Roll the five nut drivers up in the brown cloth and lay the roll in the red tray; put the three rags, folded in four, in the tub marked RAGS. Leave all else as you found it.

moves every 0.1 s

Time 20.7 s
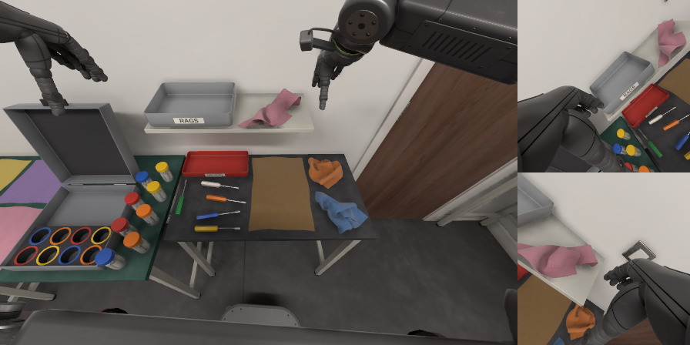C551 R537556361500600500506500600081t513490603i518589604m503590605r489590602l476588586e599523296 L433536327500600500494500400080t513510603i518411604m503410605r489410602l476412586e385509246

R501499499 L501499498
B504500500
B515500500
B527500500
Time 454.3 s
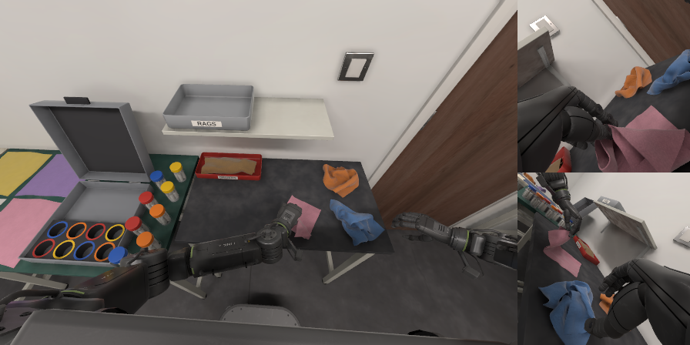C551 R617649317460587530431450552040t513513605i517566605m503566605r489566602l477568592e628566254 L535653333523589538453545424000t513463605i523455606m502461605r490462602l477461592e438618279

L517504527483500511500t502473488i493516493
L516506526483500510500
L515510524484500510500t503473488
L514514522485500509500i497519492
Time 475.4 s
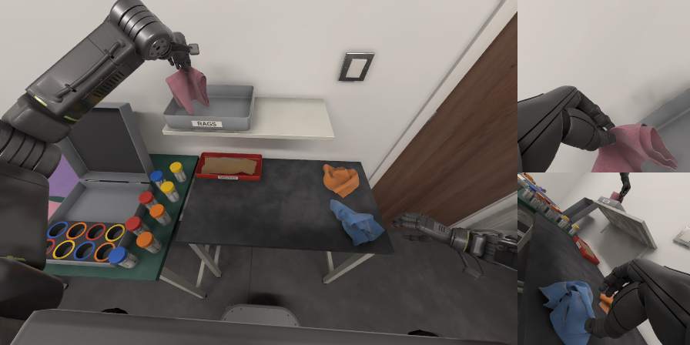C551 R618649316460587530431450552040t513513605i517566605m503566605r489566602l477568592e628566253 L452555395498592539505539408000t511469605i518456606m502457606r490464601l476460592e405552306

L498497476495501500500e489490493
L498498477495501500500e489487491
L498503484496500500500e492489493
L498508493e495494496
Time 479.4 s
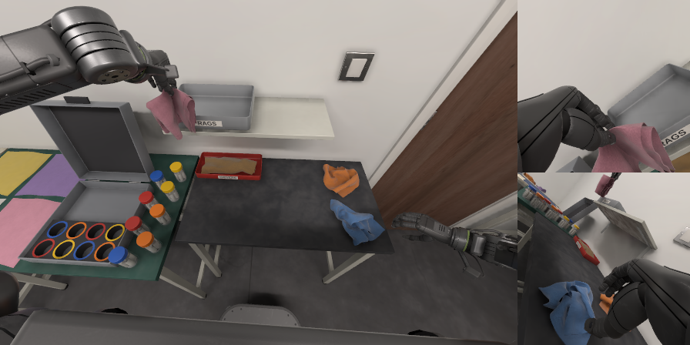C551 R618649317460587530431450552040t513513605i517566605m503566605r489566602l477568592e629566254 L450556366498594534505534406000t511469605i518456606m502457606r490464601l476460592e388534288

L500520510495500500500
L500516518495500500500
L501513523495500499500
L501513525495500500500
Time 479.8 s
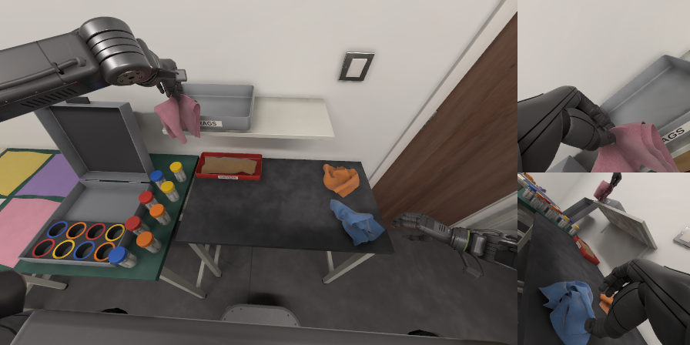C551 R618649317460587530431450552040t513513605i517566605m503566605r489566602l477568592e629566254 L451562372499596528505528404000t511469605i518456606m502457606r490464601l476460592e391535291

L501514526495500500500
L501516526495500500500
L500517527495500499500e516501517
L500517527495500499500
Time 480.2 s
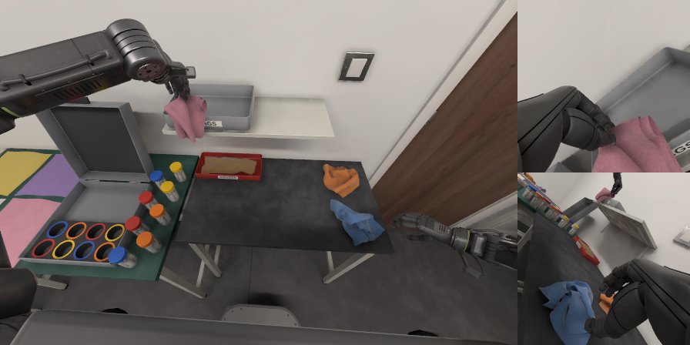C551 R618649317460587530431450552040t513513605i517566605m503566605r489566602l477568592e629566253 L451568382499598521505521402000t511469605i518456606m502457606r490464601l476460592e396536297

L500516525496500500500
L500515522497500500500
L500514520497500500500
L500512519497500500500
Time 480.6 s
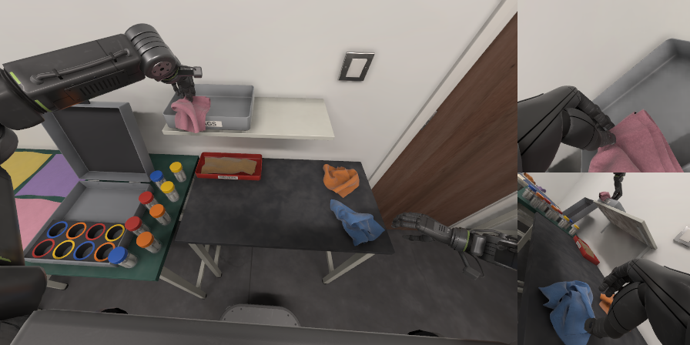C551 R618649316460587530431450552040t513513605i517566605m503566605r489566602l477568592e629566253 L452574390499599516505516401000t511469605i518456606m502457606r490464601l476460592e402537303

L500508512
L500504505
hold
hold
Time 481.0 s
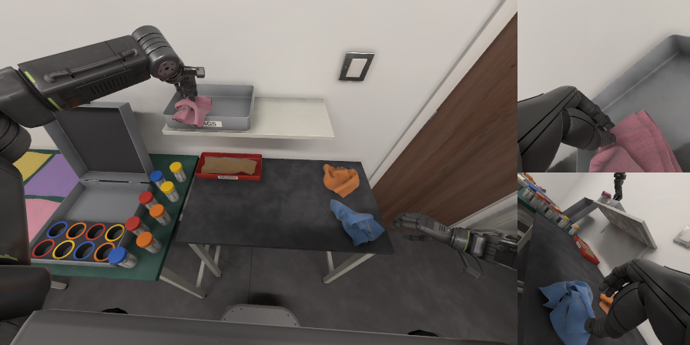C551 R618649316460587530431450552040t513513605i517566605m503566605r489566602l477568592e629566253 L452576393499599514505514401000t511469605i518456606m502457606r490464601l476460592e404538305

hold
hold
L500504507499500499500
L501509514
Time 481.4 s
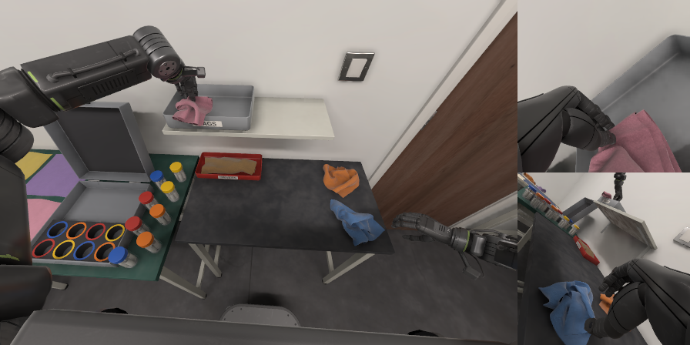C551 R618649316460587530431450552040t513513605i517566605m503566605r489566602l477568592e629566254 L452576393499599514505514401000t511469605i518456606m502457606r490464601l476460592e405539305

L502512519499500500500
L502513519499500500500
L502511517499500500500
L501511515499500500500
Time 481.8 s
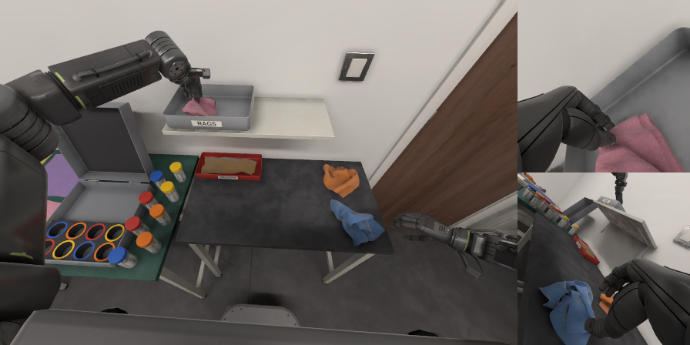C551 R618649316460587530431450552040t513513605i517566605m503566605r489566602l477568592e629566253 L453581401499599512505512401000t511469605i518456606m502457606r490464601l476460592e410541309

L501510514
L501510513499500500500
L501509512
L501508510
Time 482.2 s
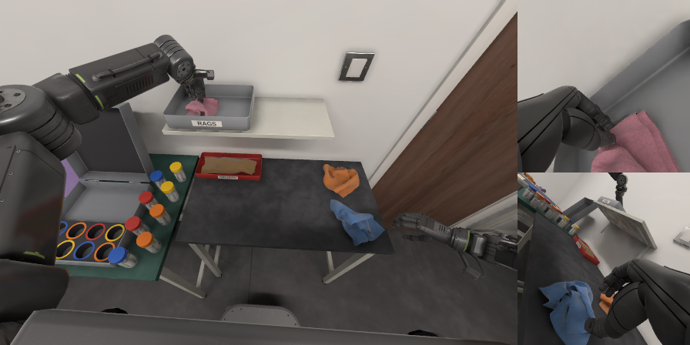C551 R618649316460587530431450552040t513513605i517566605m503566605r489566602l477568592e629566253 L454585406499599510505510401000t511469605i518456606m502457606r490464601l476460592e416543313

L500507509
L500507508
hold
hold
